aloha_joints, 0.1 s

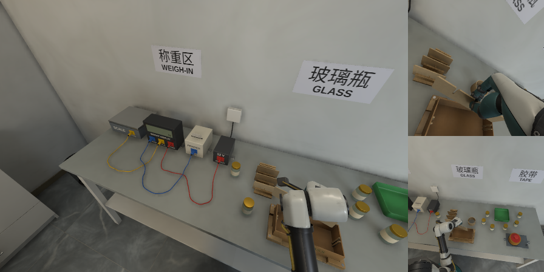R joints 2 8 125 -16 -92 31, 407 -325 146, 6 -6 -100, 82 -56 8, 0, tips 15 38 124, 24 51 126, 6 52 125, -10 41 59, -21 39 54. Torso joints 374. Base. Camera 86 3 705, 76 6 -65, 7 -100 0
[0.031, 0.145, 2.190, -0.282, -1.600, 0.541, 0.00, 0.015, 0.038, 0.124, 0.024, 0.051, 0.126, 0.006, 0.052, 0.125, -0.010, 0.041, 0.059, -0.021, 0.039, 0.054, 0.374, 0.000, 0.000, 0.000]

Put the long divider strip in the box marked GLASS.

[-0.105, 0.369, 2.284, -0.066, -1.549, 0.630, 0.00, 0.016, 0.051, 0.119, 0.022, 0.043, 0.124, 0.006, 0.047, 0.121, -0.010, 0.040, 0.059, -0.020, 0.039, 0.054, 0.374, 0.000, 0.000, 0.000]
